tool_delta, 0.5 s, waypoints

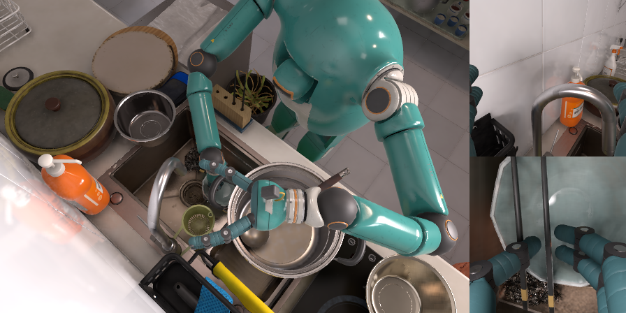R -12 1134 443, 10 99 13, -40 16 -90, 13, tips 0 -15 146, 12 14 146, -12 15 147. L -36 577 180, -100 7 6, 6 3 100, 126, tips 0 75 145, 12 -74 147, -12 -74 147. Base. Camera 1228, 3 91 42, 100 -4 0

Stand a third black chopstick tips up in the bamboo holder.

R500501499500500500488t500507500i500494500m500492500 L501500500500500500500 B500500500
